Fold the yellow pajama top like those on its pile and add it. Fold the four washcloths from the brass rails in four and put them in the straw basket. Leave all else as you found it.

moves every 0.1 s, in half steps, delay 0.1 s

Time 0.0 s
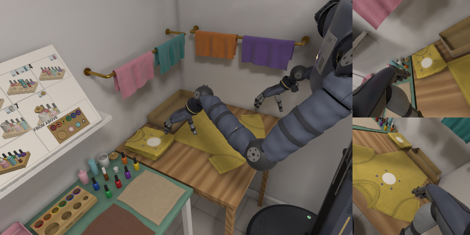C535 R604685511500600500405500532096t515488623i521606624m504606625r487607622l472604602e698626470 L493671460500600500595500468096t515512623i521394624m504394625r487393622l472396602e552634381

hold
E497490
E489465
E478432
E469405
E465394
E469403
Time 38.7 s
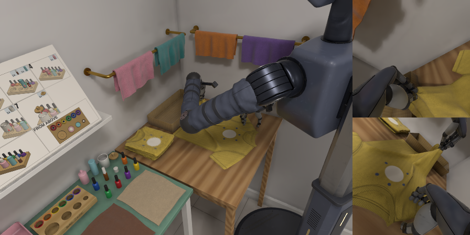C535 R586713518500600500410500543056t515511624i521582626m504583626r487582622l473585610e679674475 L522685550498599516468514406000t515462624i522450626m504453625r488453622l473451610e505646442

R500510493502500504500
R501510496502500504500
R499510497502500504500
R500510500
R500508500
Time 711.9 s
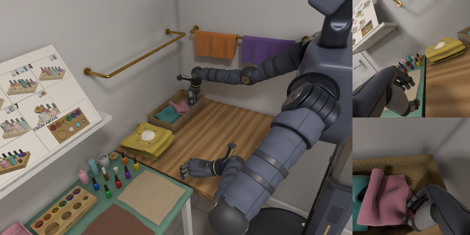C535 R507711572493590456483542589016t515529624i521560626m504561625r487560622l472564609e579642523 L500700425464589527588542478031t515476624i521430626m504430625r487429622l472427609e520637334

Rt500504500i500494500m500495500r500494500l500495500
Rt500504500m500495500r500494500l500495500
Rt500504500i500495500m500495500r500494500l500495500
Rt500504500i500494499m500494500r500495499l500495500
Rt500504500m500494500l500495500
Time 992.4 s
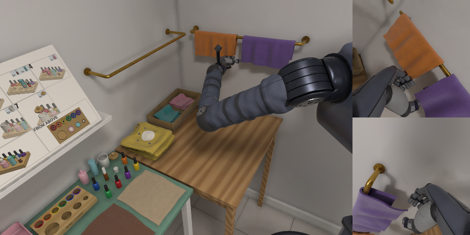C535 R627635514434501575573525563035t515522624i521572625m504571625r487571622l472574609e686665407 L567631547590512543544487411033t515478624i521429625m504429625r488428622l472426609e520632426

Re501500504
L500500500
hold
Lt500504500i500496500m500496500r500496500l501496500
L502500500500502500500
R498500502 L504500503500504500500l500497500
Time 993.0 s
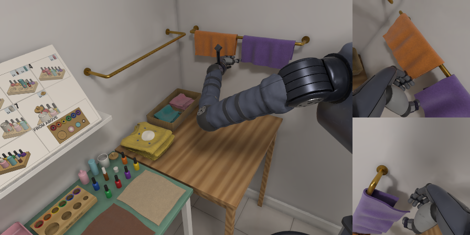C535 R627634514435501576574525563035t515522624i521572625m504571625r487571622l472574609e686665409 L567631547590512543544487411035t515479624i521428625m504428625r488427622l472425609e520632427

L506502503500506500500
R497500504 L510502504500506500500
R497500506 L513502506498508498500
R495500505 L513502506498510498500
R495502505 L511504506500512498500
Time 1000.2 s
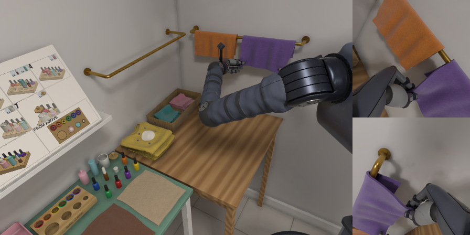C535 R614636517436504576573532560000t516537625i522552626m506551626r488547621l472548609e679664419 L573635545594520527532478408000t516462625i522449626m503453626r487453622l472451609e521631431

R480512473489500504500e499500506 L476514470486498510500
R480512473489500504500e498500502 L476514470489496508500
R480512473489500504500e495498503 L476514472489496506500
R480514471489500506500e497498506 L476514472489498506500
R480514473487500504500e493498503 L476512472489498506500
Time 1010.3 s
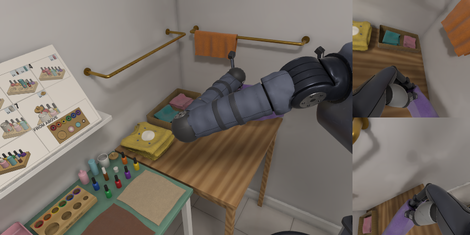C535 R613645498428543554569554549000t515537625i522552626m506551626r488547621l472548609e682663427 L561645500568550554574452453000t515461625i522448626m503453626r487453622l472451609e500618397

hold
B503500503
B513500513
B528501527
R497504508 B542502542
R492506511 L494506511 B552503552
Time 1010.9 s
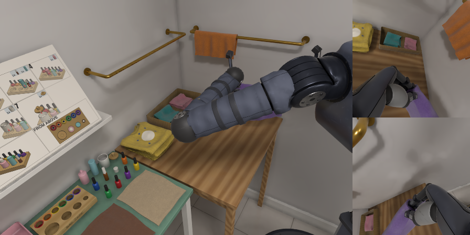C535 R609644501426543552567554551000t515537625i522552626m506551626r488547621l472548609e679663434 L557644501566550557575452455000t515461625i522448626m503453626r488453622l472451609e498618398

B558503556
L496502501500500500500 B558503555
L499498496 B552503550
B542502540
B529501526
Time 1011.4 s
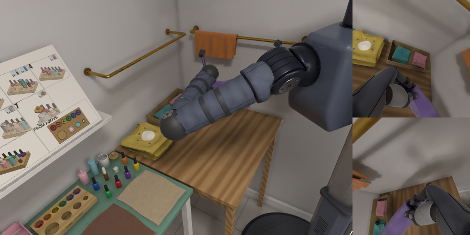C535 R577645524417543536556554563000t516537625i522552626m506551626r488547621l472548609e661663470 L526645514553550568583452471000t515460625i522448626m503453626r487453622l472451609e490617399

R506496496500500500500 B514501512
L508496497 B503500508
B499500515
L502496494 B499500530
B500500544
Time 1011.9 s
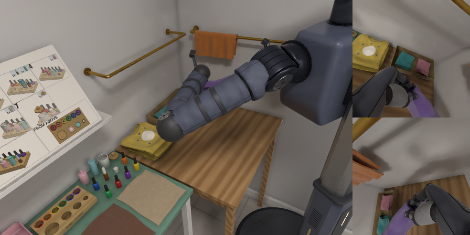C535 R568644527415543530551554567000t516537625i522552626m506551626r488547621l472548609e654663479 L517645513548550572584452477000t515460625i522448626m503453626r487453622l472451609e488618398

R493502501 B500500555
B500500563
L500500496 B500500570
L503498495 B500500575
B500500578
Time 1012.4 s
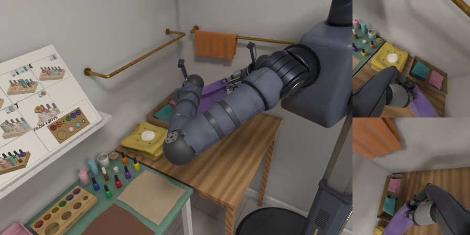C535 R546645514411543512537554576000t516537625i522552626m505551626r488547621l472548609e640663485 L500645490533550580587452494000t515460625i522447626m503453626r487453622l472451609e496617371

R498500499 B500500577
Re501500508 B500500574
B500500569
B500501561
R504500502 B500501552
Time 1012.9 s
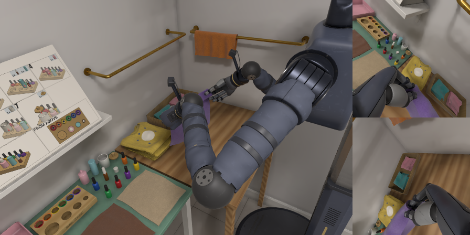C535 R525645492411543489516554582000t516537625i522552626m505550626r488547621l472548609e622662489 L486645457512550586586452517000t515460624i522447626m503453626r487453622l472451609e514617338

B500501540
L499500503 B500501528
L501500504 B500501514
R500500504 L501500506
hold
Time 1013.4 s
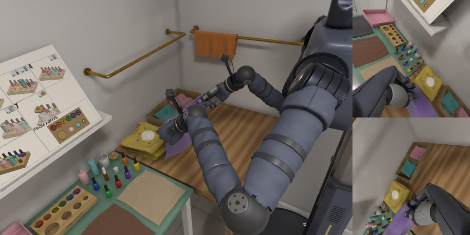C535 R515645476413543475503554584000t516537625i522552626m505550626r488547621l472548609e612662489 L482645435498550587582452530000t515459624i522447626m503453626r487453622l472451609e526618325

hold
hold
hold
B500500500
hold
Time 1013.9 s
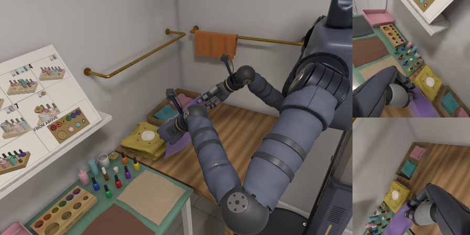C535 R515645476413543475503554584000t516537625i522552626m505550626r488547621l472548609e613662489 L482645436498550587582452530000t515459624i522447626m503453626r487453622l472451609e526618325

hold
hold
hold
hold
hold
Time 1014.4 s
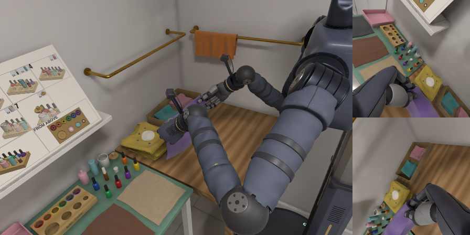C535 R515645476413543475503554584000t516537625i522552626m505550626r488547621l472548609e613662489 L482645436498550587582452530000t515459624i522447626m503453626r487453622l472451609e526618325

hold
hold
hold
hold
hold
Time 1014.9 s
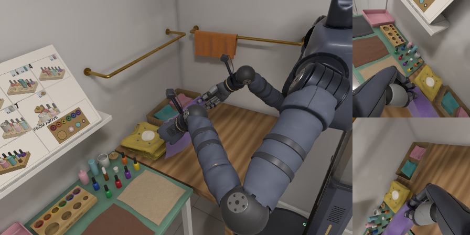C535 R515645476413543475503554584000t516537625i522552626m505550626r488547621l472548609e613662489 L482645436498550587582452530000t515459624i522447626m503453626r487453622l472451609e526618325

hold
hold
hold
hold
hold
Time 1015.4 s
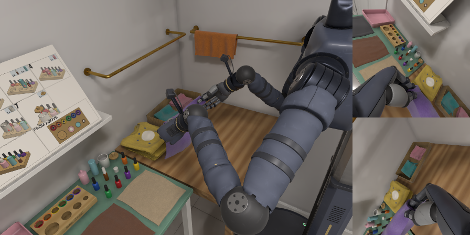C535 R515645476413543475503554584000t516537625i522552626m505550626r488547621l472548609e613662489 L482645436498550587582452530000t515459624i522447626m503453626r487453622l472451609e526618325

hold
hold
hold
hold
hold
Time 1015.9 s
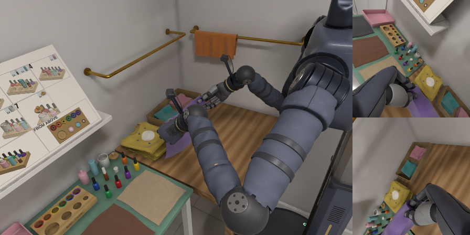C535 R515645476413543475503554584000t516537625i522552626m505550626r488547621l472548609e613662489 L482645436498550587582452530000t515459624i522447626m503453626r487453622l472451609e526618325

hold
hold
hold
R505500504 L505500504
R509500511502500499500 L512500509
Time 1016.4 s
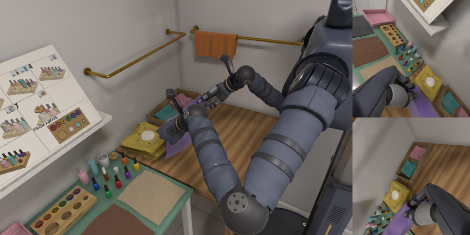C535 R515645476413543475503554584000t516537625i522552626m505550626r488547621l472548609e613662489 L482645436498550587582452530000t515459624i522447626m503453626r487453622l472451609e526618325

R514502519501500497500 L518502515500498500500
R519502523502500496500 L522504517501498497500
R523502526502500496500 L527504521501498497500
R524504528502500496500 L530504522501498497500
R525504529502500496500e522500524 L532504525501498497500
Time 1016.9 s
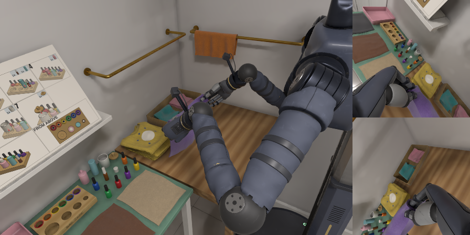C535 R519645481414546476505553585000t516537625i522552626m505550626r488547621l472548609e616663491 L487645440497550587581451531000t515459624i522447626m503453626r487453622l472451609e526622329

R525506529502500496500e523498526 L531506523
R527506528502500496500e525498522 L531506523500496500500
R527506528502500496500e528498518 L532506522
R526506526501498497500e530498519 L532508522499496498500
R526508524e533498520 L532508522
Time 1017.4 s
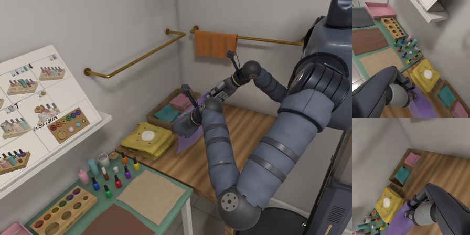C535 R526647489416549477506551586000t516537625i522552626m505550626r488547621l472548609e623663497 L495647446496549587580450533000t515459624i522447626m503453626r487453622l472451609e526630335

R527508525 L531508523499496498500
R527508525501498497500 L530510522
R525508522 L529508520500496500500
R521508520 L527508517
R518508515 L520506513497498499500
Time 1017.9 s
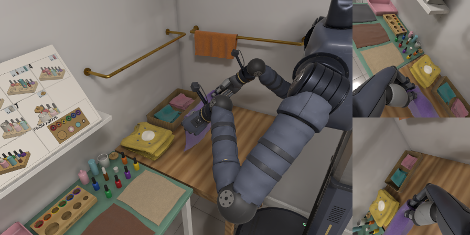C535 R532649495417551476506551586000t516537625i522552626m505550626r488547621l472548609e632662502 L502649451494550586579449535000t515459624i522447626m503453626r487453622l472451609e527637344

R513504510 L513506510
L508504505
R501502502 L503502501
hold
hold
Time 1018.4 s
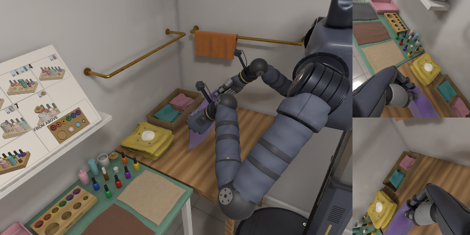C535 R536650498417551475506551586000t516537625i522552626m505550626r488547621l472548609e636661503 L506651454493551586578449537000t515459624i522447626m503453626r487453622l472451609e528640347

hold
hold
hold
hold
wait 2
R501504502499498498500 L501504502e497496499
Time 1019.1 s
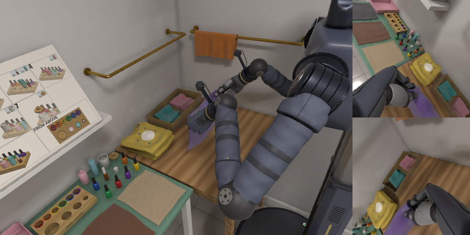C535 R536650498417551476506551586000t516537625i522552626m505550626r488547621l472548609e637661503 L506650454493551586578449537000t515459624i522447626m503453626r487453622l472451609e528640347

R503510501 L502512503
R504518502 L504518502
R505524504e521496504 L504522502499500498500
R505526504499502498500e520496506 L504526502
R502526503e515498502 L502528503499500498500
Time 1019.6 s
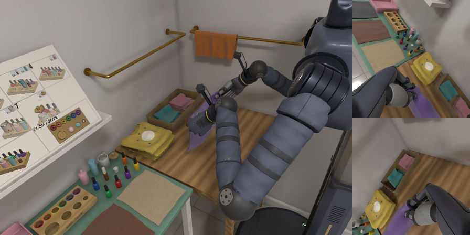C535 R536654498418552475506551586000t516537625i522552626m505551626r488547621l472548609e640661504 L507654455493552585578449537000t515459624i522447626m503453626r487453622l472451609e528641347

R498528504498500497500 L499526506498500497500
R494526506497500495500 L493526504497498495500
R487522510497500495500 L486524508497500495500
R480522513497500495500 L481524512497500495500
R478520514497500495500 L479520515497500495500
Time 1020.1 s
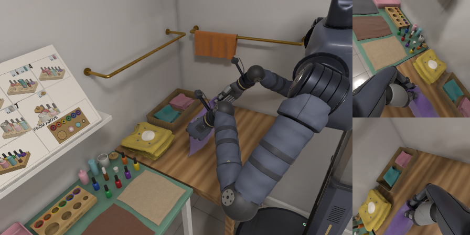C535 R536660499420554474508552585000t516537625i522552626m505551626r488547621l472548609e641661504 L506660456494553585576448538000t515459624i522447626m503453626r487453622l472451609e530642348

R481520514495500496500 L479518515497500495500
R481516514495500496500 L478516514497500495500
R479516515496500493500 L480516513496500493500e485496518
R479514515496500493500 L479514515496500493500e485496521
R478514514497500495500 L477514516495500496500e488498522
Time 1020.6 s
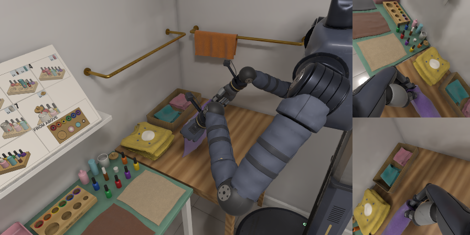C535 R530666503422556472510555583000t516537625i522552626m505551626r488547621l472548609e636661505 L500666460498556583573445540000t515459624i522448626m503453626r487453622l472451609e527643352

R479516515497500495500 L478516514495500496500
R479516515496500493500 L480516513496500493500
R481518514496500493500 L481516514496500493500
R482518513496500493500e480496510 L480518513496500493500
R482520513496500493500e481494512 L481522512496500493500
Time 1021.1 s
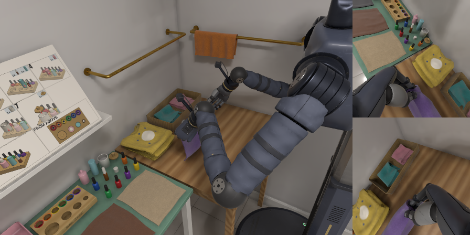C535 R524671507426560470513558581000t516537625i522552626m505551626r488547621l472548609e630660506 L495671464501559580570442542000t515459624i522448626m503453626r487453622l472451609e525642358

R484520512496500493500 L483522510496498493500
R485522509496500493500 L486520511494500494500
R486518508497500495500 L486518508495500496500
R490514506497500495500 L490514506497500495500
R494510506 L493510504
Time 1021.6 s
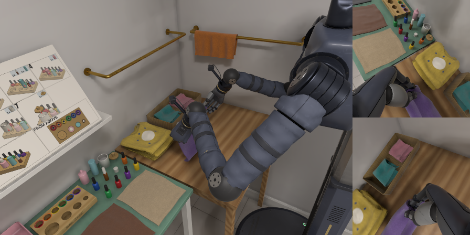C535 R520676510429563467517560578000t516537625i522552626m505551626r488547621l472548609e625659507 L490676467504563578567440544000t514459624i522448626m503453626r487453622l472451609e523643363

R497506502 L497504502
R500502500
hold
hold
hold
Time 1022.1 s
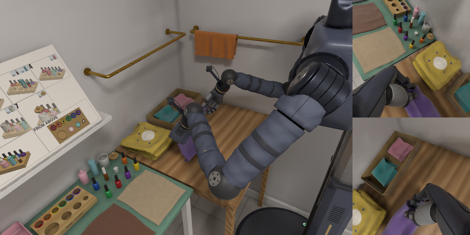C535 R519678511430563467518560578000t516537625i522552626m505551626r488547621l472548609e624659507 L489678467505563577566440545000t514459624i522448626m503453626r487453622l472451609e523643364

hold
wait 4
R498504504499500498500 L498504501499500498500
R496508505 L496508505498498497500
R493512507498500497500 L494512509498498497500
R490516511497500495500 L492516510496498498500
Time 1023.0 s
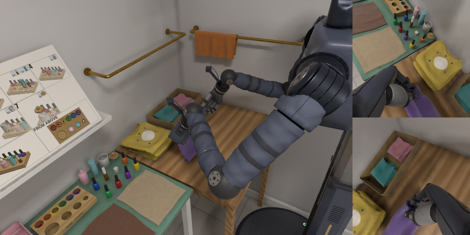C535 R518679511431564467518560578000t516537625i522552626m505551626r488547621l472548609e623659508 L489679467506564577565439546000t514459624i522448626m503453626r487453622l472451609e523643365

R490518513497498495500 L492520510495498496500
R488520512497498495500 L490520511494500494500
R488522512496500493500 L491522512494500494500
R490522513498500492500 L490522511495498496500
R491522512499500494500 L492522510497498495500
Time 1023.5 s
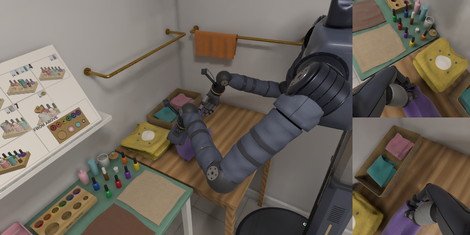C535 R516684514434566464521562576000t516537625i522552626m505551626r488547621l472548609e620659508 L487684470508567574562439549000t514459624i522448626m503453626r487453622l472451609e523643370

R490522511497500495500 L492522510496498493500
R488524512496500493500 L493524511494498494500e493496523
R488524515498498492500 L493524511495498496500
R488524515499498494500 L490524511495498496500
R491524512499500494500 L492524510494498494500
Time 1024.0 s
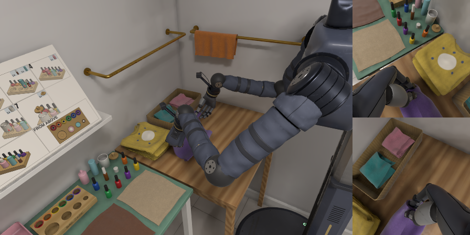C535 R513690517438569462524562575000t516537625i522552626m505551626r488547621l472548609e615657509 L485690473509569572559438552000t514459624i522448626m503453626r487453622l472451609e522643376

R493524511499500494500 L494524509494498494500
R494524509496500493500 L497524507495498496500
R498524504498500492500e488494507 L500524504495498496500
R503522501499500491500 L504524502492498495500
R510522496499500491500 L511522498491498494500
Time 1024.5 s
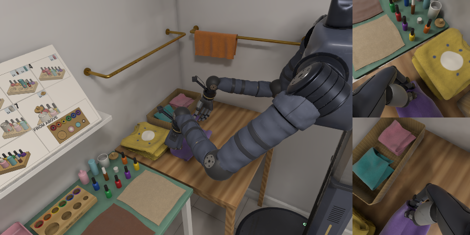C535 R511697520443572460528562573000t516537625i522552626m505551626r488547621l472548609e611656510 L483697475511572569555438556000t514459624i522448626m503453626r487453622l472451609e522644382

R515522493498500489500 L515522493491496494500
R515520491499500491500 L517520490492496495500t507459475
R515518491500500493500 L519518488493498497500
R517518490500500493500 L520516487494498499500
R519514488 L521514489494498499500
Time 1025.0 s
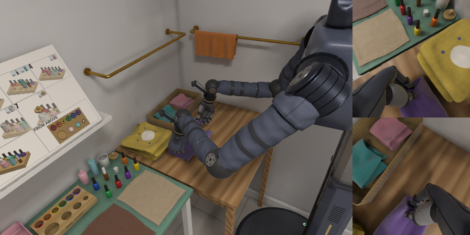C535 R514702518449576460532560573000t516537625i522552626m505551626r488547621l472548609e611656509 L486702474513576564550439561000t514459624i522448626m503453626r487453622l472451609e524645384

R520512487500500496500 L520514487
R522512486501500494500 L522512486496500498500
R519512486501500494500 L521512485494498499500
R519512486500500496500 L519512486494498499500
R518512487500500496500 L519512488496500498500e500500493
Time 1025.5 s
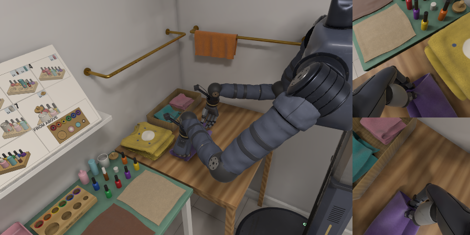C535 R520707515453579460535558573000t516537625i522552626m505551626r488547621l472548609e614658508 L493707470513579560549442565000t514459624i522448626m503453626r487453622l472451609e526647382

R517512490500500496500 L517510490496500498500
R514508492 L513508490496500498500
R510506494501500497500 L509508492
hold
L502500499
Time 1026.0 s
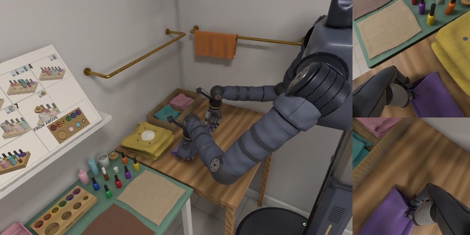C535 R524709512455580460537557573000t516537625i522552626m505551626r488547621l472548609e616659506 L497709467515580558548443567000t514459624i522448626m503453626r487453622l472451609e527648381

hold
hold
R495494503499500503500 L495496503502500499500
R490488506499500506500 L488488507503502501500
R483480510500500507500 L480480513507502503500
R480476513501500509500 L475474513508502505500
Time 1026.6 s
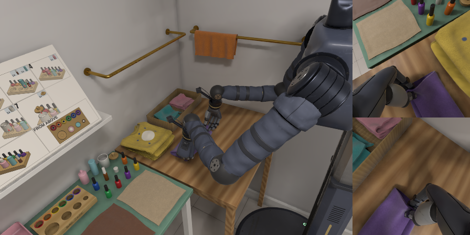C535 R523709512455580460537558573000t516537625i522552626m505551626r488547621l472548609e616659506 L496709467515580559548442566000t514459624i522448626m503453626r487453622l472451609e526647381

R480470510502502511500 L476470510510502505500
R485464507500502512500 L481464507511504507500
R492458502501500513500e511498510 L491460501511504507500
R499458498504500514500e518500510 L497456495511502510500
R503456493506500513500 L499456494511502510500
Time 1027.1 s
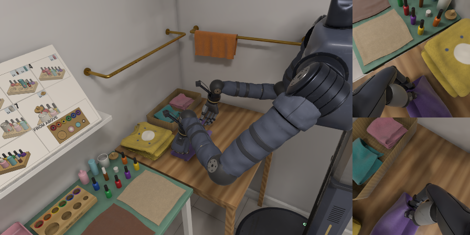C535 R518700515447575461531561573000t516537625i522552626m505551626r488547621l472548609e616658508 L490700470512575565553439559000t514459624i522448626m503453626r487453622l472451609e524646378

R504454491506500513500 L500454496511502510500
R502454492505500516500 L500454496509502511500
R502454492505500516500 L500456493510504513500e494490471
R506456491506500513500 L504456491511504510500
R512458488505500511500 L507458489511502510500
